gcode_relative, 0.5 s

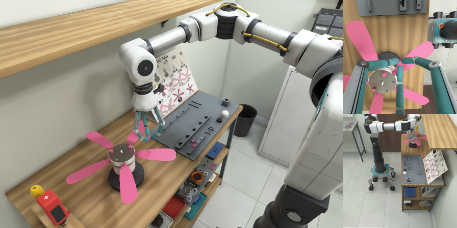R 500 66 997, -1 -2 -100, -85 53 0, 8, tips 0 -9 199, 9 6 199, -9 6 199. Base. Camera 95 470 1544, 47 -63 -61, -80 -60 0

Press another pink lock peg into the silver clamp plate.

G91 G1 X38.5 Y91.8 Z-11.1 A0.2 B0.4 C12.5 S0.0
